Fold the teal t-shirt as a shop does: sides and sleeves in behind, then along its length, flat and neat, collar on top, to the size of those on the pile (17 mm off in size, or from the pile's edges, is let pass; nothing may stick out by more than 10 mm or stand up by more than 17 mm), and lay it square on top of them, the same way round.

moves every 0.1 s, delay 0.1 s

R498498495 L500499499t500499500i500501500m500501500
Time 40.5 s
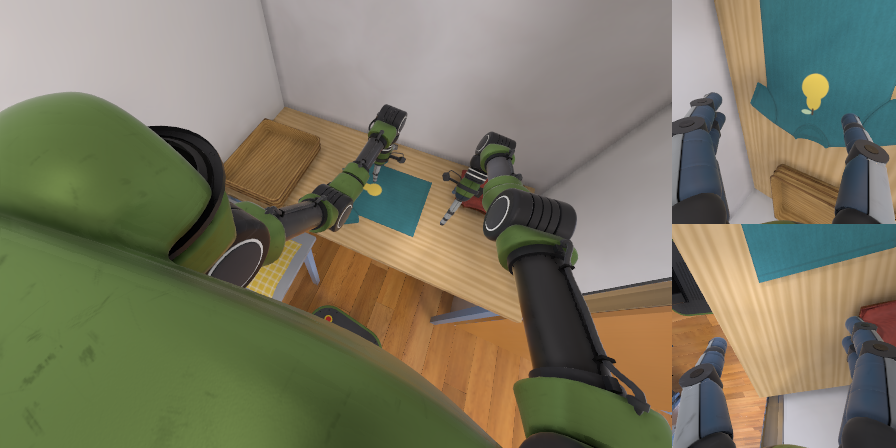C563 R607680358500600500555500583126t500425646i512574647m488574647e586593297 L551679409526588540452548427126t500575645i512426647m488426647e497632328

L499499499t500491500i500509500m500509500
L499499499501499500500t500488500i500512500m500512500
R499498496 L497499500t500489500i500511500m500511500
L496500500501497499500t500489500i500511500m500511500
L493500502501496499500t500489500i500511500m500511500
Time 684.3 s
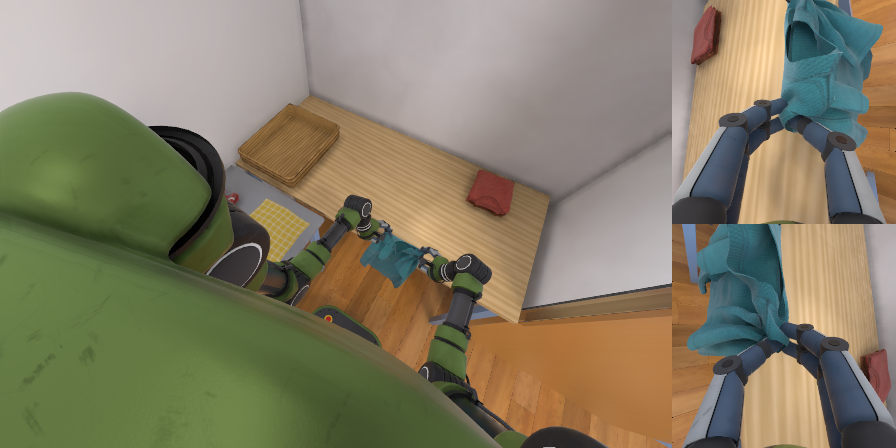C563 R588716327485567573543438565000t500492645i512504647m488503647e559657223 L555716349573566514456562435000t500509645i512495647m488496646e468657284

R507506511495500504500 L507507511494500504500
R504504506496500502500 L504504506
R501501502498500501500 L501501502
hold
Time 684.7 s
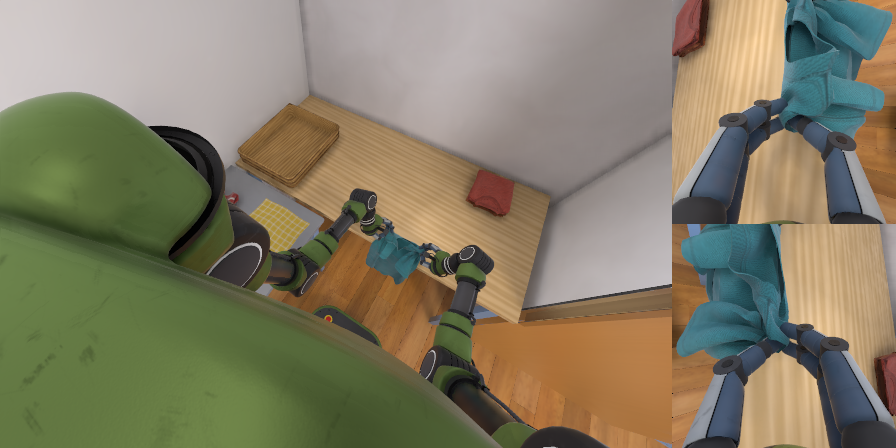C563 R590719331482570569546444569000t500492645i512504647m488503647e564655231 L557719353570570510454556431000t500509645i512495647m488496646e474655291

R500499499
hold
hold
hold
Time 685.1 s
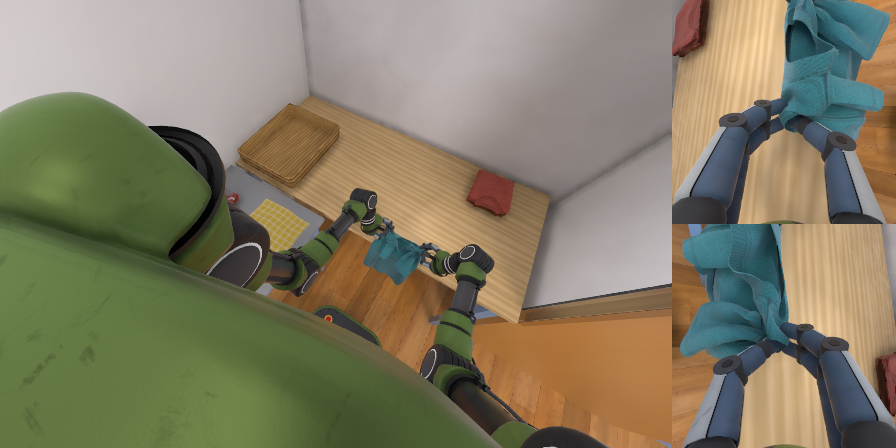C563 R590719331482570569546444569000t500492645i512504647m488503647e564655232 L557719353570570510454556431000t500509645i512495647m488496646e475655292

hold
hold
hold
hold
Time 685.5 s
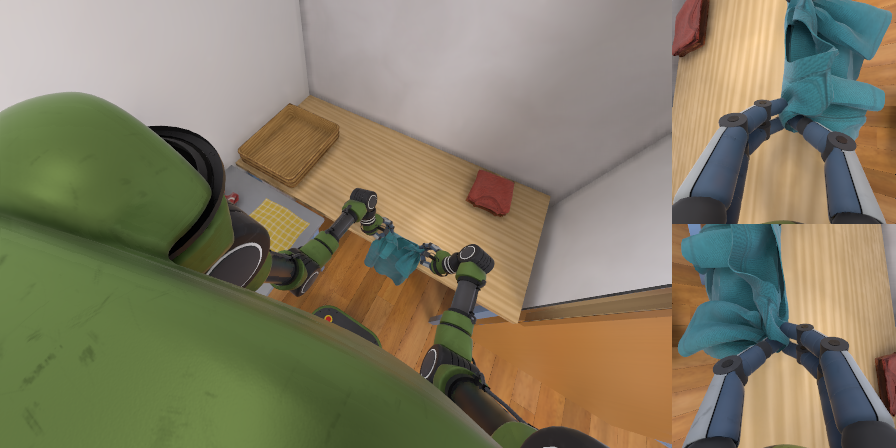C563 R590719331482570569546444569000t500492645i512504647m488503647e564655232 L557719353570570510454556431000t500509645i512495647m488496646e474655292

hold
B503500500
B510500500
B520500500
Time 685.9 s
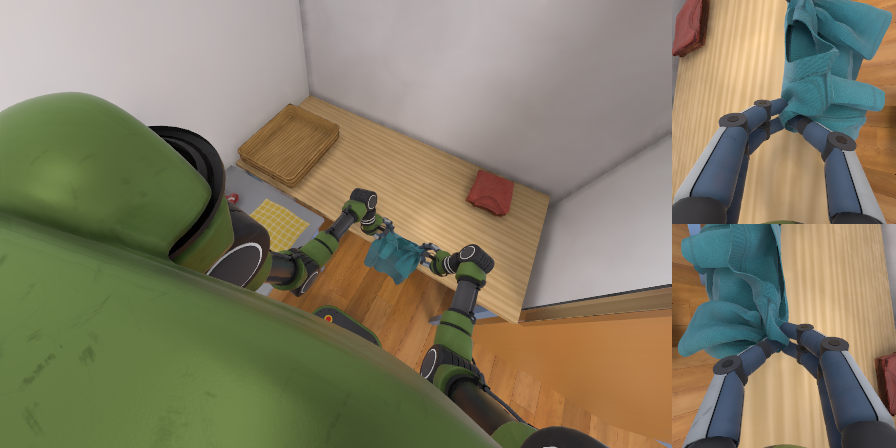C563 R591719331482570569546444569000t500492645i512504647m488503647e565655232 L557719354570570510454556431000t500509645i512495647m488496646e475655292

B529500500
B537500500
B544500500
B549500500
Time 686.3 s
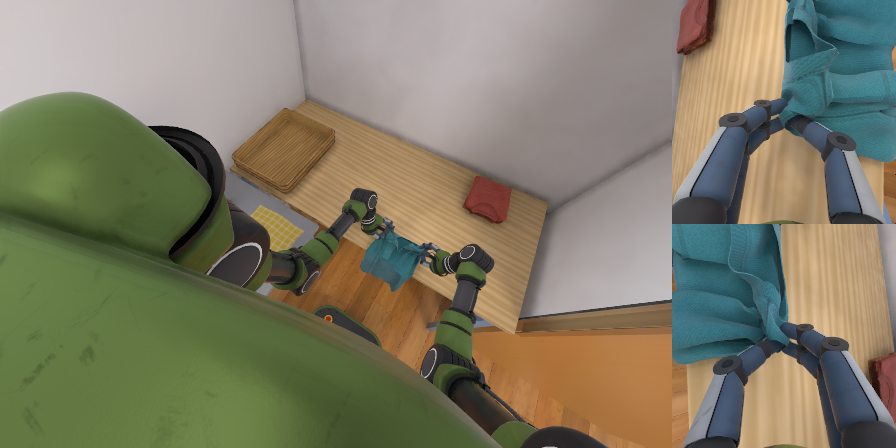C563 R591719331482570569546444569000t500492645i512504647m488503647e564655231 L558719354570570510454556431000t500509645i512495647m488496646e474655291

B553499501
B556499501
B557500500
B555500500
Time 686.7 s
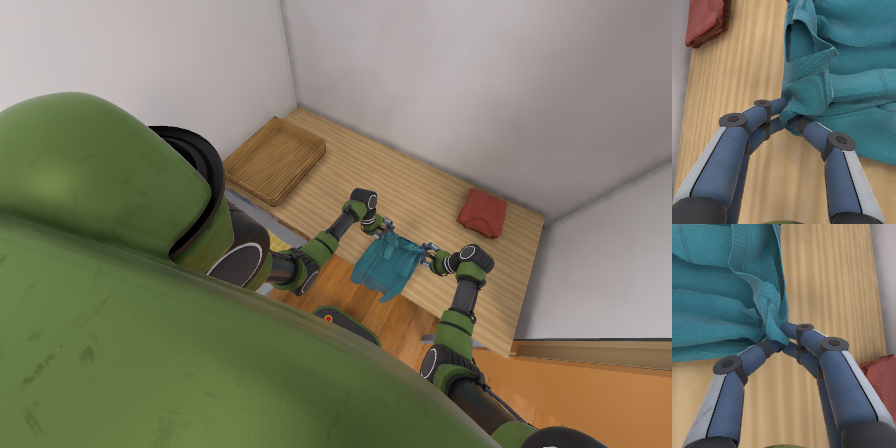C563 R591719331482570569546444569000t500492645i512504647m488503647e563655230 L557719353570570510454556431000t500509645i512495647m488496646e473655290

B553500500
B549500500
B543500500
B536499500
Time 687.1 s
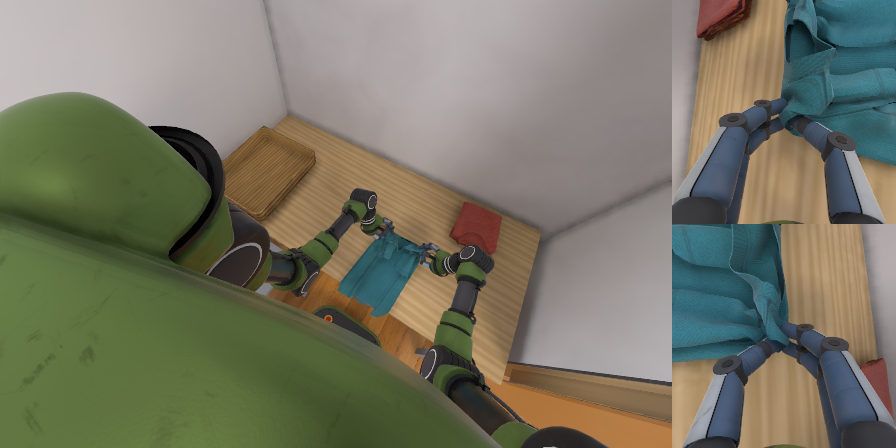C563 R590719330482571569546444569000t500492645i512504647m488503647e562655229 L557719353570570510454556431000t500509645i512495647m488496646e473655289

B529499500
B520500500
B510500500
hold
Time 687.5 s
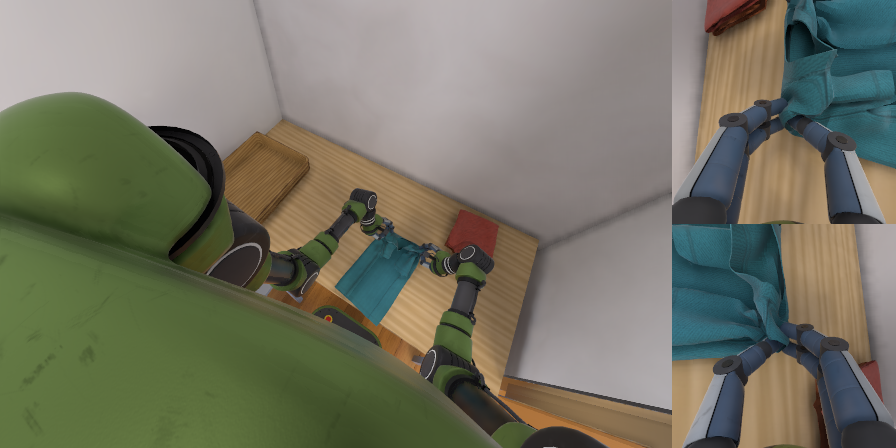C563 R590719330482571569546444569000t500492645i512504647m488503647e563655230 L556719352570571510453556431000t500509645i512495647m488496646e473655290

hold
hold
hold
hold
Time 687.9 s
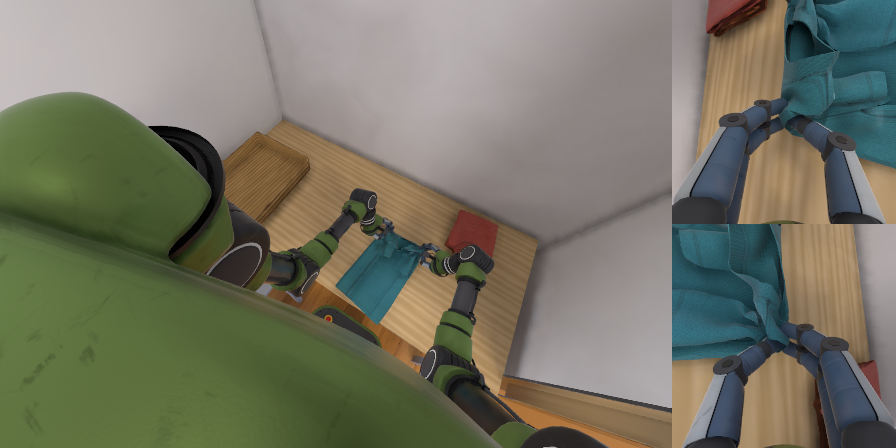C563 R591719331482570569546444569000t500492645i512504647m488503647e565655232 L557719353570570510454556431000t500509645i512495647m488496646e475655292

hold
hold
hold
hold
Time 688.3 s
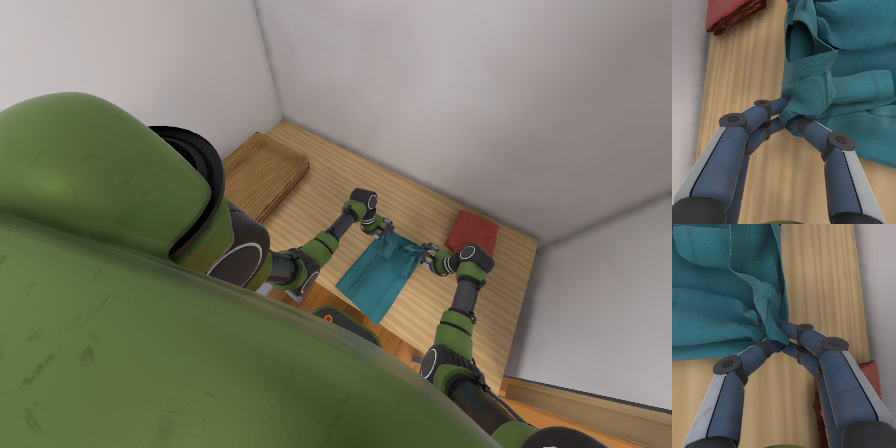C563 R590719331482570569546444569000t500492645i512504647m488503647e564655231 L557719353570570510454556431000t500509645i512495647m488496646e474655292

hold
hold
R500500500 L500500501
R500501500499501500500 L501501501499500501500
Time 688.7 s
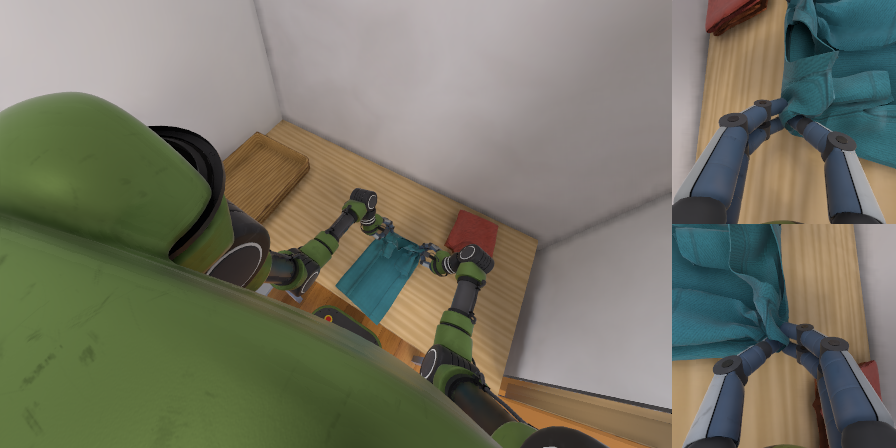C563 R590719331482570569546444569000t500492645i512504647m488503647e564655232 L557719353570570510454556431000t500509645i512495647m488496646e475655292

R499504500496503501500 L501504502498501503500
R499506501494504502500 L501507504497502505500
R499508501493505502500 L502509505496502506500
R499509501493505502500 L503509506496502507500
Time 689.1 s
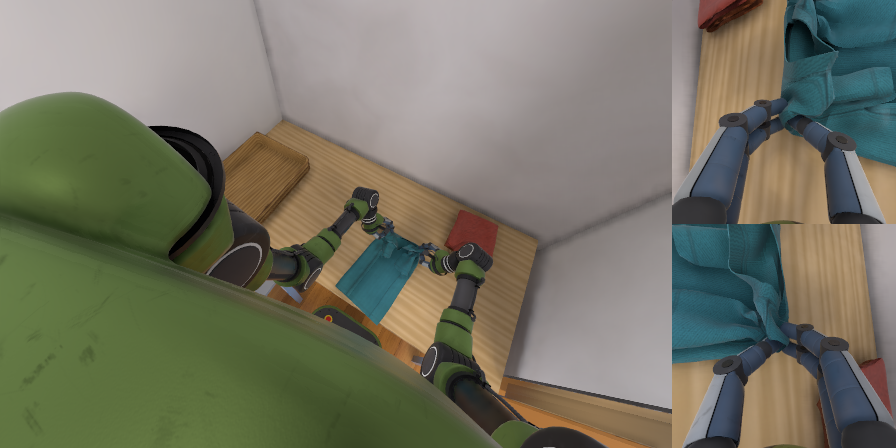C563 R590721331483573566549448570000t500492645i512504647m488503647e565655233 L558721354568573507451553431000t500509645i512495647m488496646e476654294

R499509501492505502500 L503509506496502507500
R499509501492505502500 L502509506496502507500
R499509501492505502500 L502509505496502507500
R499509501493505502500 L502508505496502507500
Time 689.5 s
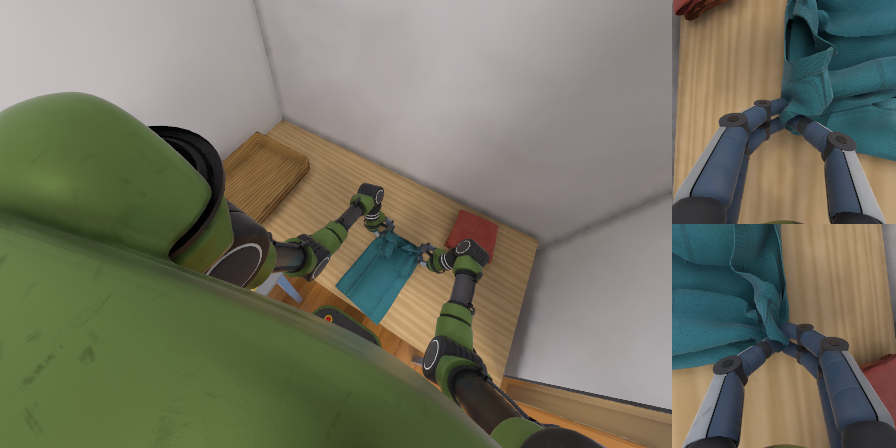C563 R590724332485579560555456571000t500492645i512504647m488503647e566654236 L559724356562579502445545429000t500509645i512495647m488496646e482651301

R499509500493505502500 L502509505496502507500
R499508501493505502500 L502508505496502507500
R499506501494504501500 L501506504497502505500
R499504500496503501500 L501503502498501503500
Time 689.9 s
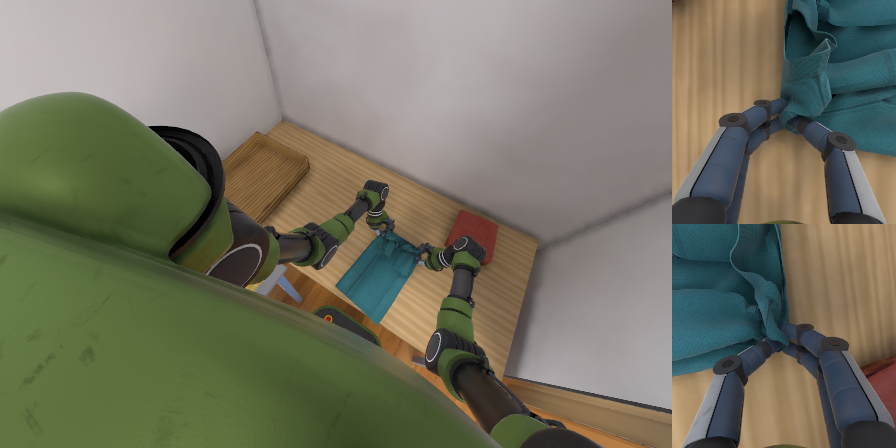C563 R590728332487583554560464571000t500492645i512504647m488503647e568652240 L559728358555583496440536429000t500509645i512495647m488496646e487647308

hold
L499500500500500501500
hold
R500500499
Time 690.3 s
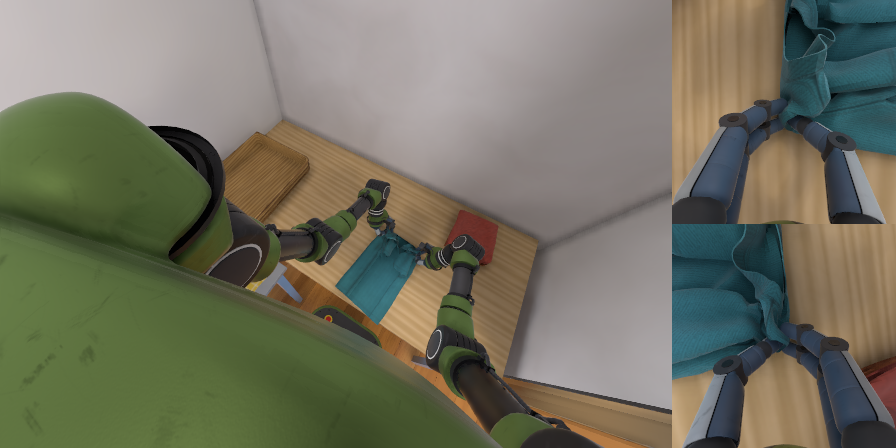C563 R590729332487584552562466571000t500492645i512504647m488503647e569652242 L559729359553584495439534429000t500509645i512495647m488496646e490646310

hold
Rt500523487i500481490 Lt500478488i500519490
R500499499t500512493i500492495m500492495 L499500499t500488493i500508494m500506495
R500498498t500491499i500513499m500511499 L498500499t500509499i500488499m500487500
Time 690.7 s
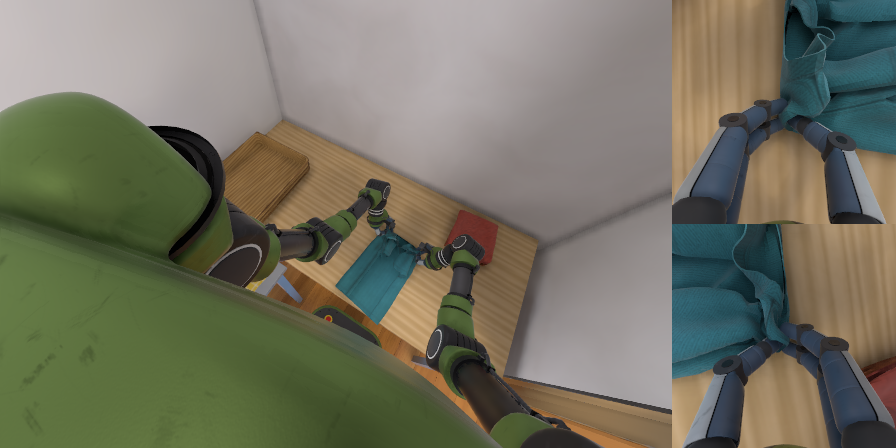C563 R590729332487584552562466571000t500492645i512504647m488503647e569652242 L559729359553584495439534429000t500509645i512495647m488496646e490646310

R500498499t500478501i500527500m500526500 Lt500523501i500476500m500475500
R501498500t500474501i500527500m500526500 L499499500t500527502i500476501m500477501
R501498502t500480501i500520500m500522500 L501498501t500519501i500480500m500481500
R502498502t500491500i500509500m500511500 L502498502t500512500i500490500
